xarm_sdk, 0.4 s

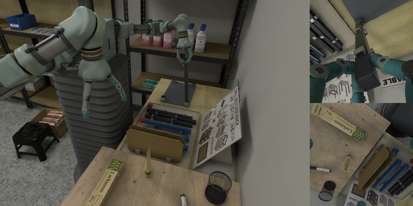R 307 -438 418, 0 0 -100, 0 100 0, 142, tips 0 -82 147, 71 41 147, -71 41 147. L 516 273 301, 24 -20 -95, 9 98 -18, 14, tips 0 23 146, 7 -9 142, -5 -9 140. Base. Camera 616 -913 781, -20 80 -57, 97 26 3
right.set_servo_cartesian([307.2, -438.4, 417.9, 180.0, -0.2, 180.0])
right.set_gripper_position(850)
right.move_thumb(0.0, -81.9, 146.7)
right.move_index(70.7, 40.8, 146.7)
right.move_middle(-70.7, 40.8, 146.7)
left.set_servo_cartesian([516.0, 273.0, 300.7, -169.1, 14.4, 177.5])
left.set_gripper_position(83)
left.move_thumb(0.0, 22.9, 146.0)
left.move_index(6.5, -9.3, 141.6)
left.move_middle(-4.9, -9.4, 140.4)
base.move(0.0, 0.0, 0.0)

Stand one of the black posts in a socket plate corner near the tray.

right.set_servo_cartesian([307.2, -438.0, 418.0, 180.0, -0.2, 180.0])
right.move_thumb(0.0, -81.8, 146.7)
left.set_servo_cartesian([515.8, 272.4, 300.1, -170.8, 12.9, 177.5])
left.set_gripper_position(0)
left.move_thumb(0.0, 2.3, 136.2)
left.move_index(-4.2, 2.8, 132.7)
left.move_middle(3.3, 1.7, 133.1)
base.move(0.1, 0.0, 0.0)
